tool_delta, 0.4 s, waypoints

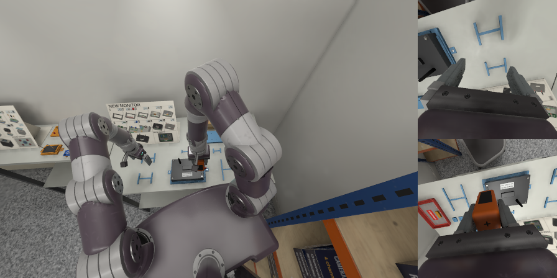R -43 684 312, 0 100 -1, -100 0 -7, 46. L -383 787 373, 0 100 0, -94 0 34, 94. Base. Camera 933, 0 84 55, 100 0 0

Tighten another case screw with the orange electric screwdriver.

R500500501501500500490 L500501500 B500500500
